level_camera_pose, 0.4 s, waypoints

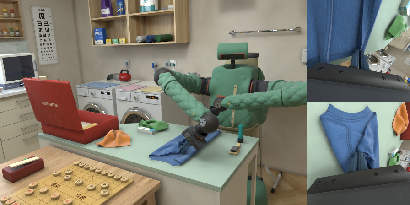R 115 541 1210, -54 74 39, -61 -67 43, 2. L 251 547 1551, -55 74 38, -61 -67 43, 4. Base. Camera 1375, -1 24 97, 100 5 0
R529635552446574539439433543002 L563637638445574538439433543004 B500500500

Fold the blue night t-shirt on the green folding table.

R529635553446574539439433543000 L562637638445574538440433543000
